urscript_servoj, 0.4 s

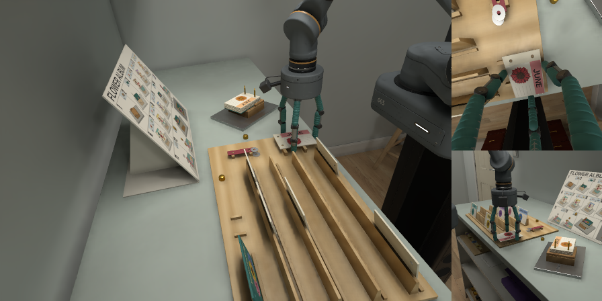R joints -68 116 32 119 -9 33 95, 334 -99 27, 0 0 -100, 48 -88 0, 88. Torso joints 747. Camera 606 514 461, -9 -81 -58, -98 17 -9
servoj([-1.1827, 2.0274, 0.5580, 2.0835, -0.1556, 0.5762, 1.6611])
rq_move(80)
set_torso([0.747])

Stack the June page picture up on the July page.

servoj([-1.1795, 2.0247, 0.5438, 2.0846, -0.1602, 0.5902, 1.6578])
rq_move(103)
